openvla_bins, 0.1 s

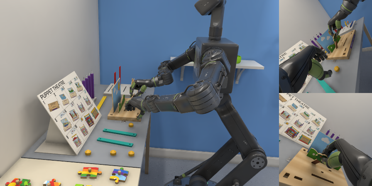R -38 14 1479, -56 79 23, -82 -57 -5, 0, tips 16 37 124, 23 53 125, 7 52 126, -10 42 56, -22 42 51. L -20 102 1294, -28 68 67, 45 72 -53, 45, tips 15 -17 124, 21 -76 125, 4 -77 125, -12 -78 122, -27 -79 109. Base. Camera 1413, 2 -95 -32

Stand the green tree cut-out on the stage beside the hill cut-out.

125 127 129 129 130 120 0 128 128 128 128 128 128 128 128 128 128 128 128 128 128 128 128 128 128 128 128 128 121 128 128 128 128 128 128 128 128 128 128 128 128 128 128 128 128 128 128
